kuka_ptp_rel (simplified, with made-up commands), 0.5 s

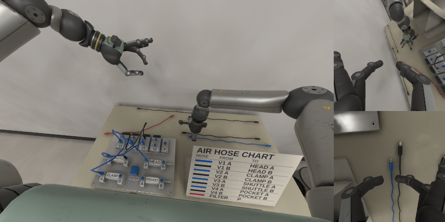R joints 88 27 -108 102 -71 -9 164, 498 -117 922, 6 -1 -100, 100 0 6, 23, tips 0 -21 129, 23 103 129, 0 20 131, -23 101 131. L joints 108 63 -82 105 -58 35 119, 559 157 1323, 21 -76 -62, -74 29 -61, 29, tips 0 24 145, 23 -103 129, 0 -22 147, -23 -101 130. Torso joints 831. Base. Head 6 49. Camera 133 9 1554, 65 7 -76, 10 -99 0

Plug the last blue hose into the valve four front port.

R: PTP_REL {A1 -4.76, A2 -2.56, A3 -1.42, A4 -7.02, A5 3.62, A6 -2.48, A7 -2.83}
L: PTP_REL {A1 0.00, A2 0.03, A3 0.01, A4 0.05, A5 0.01, A6 -0.01, A7 0.02}
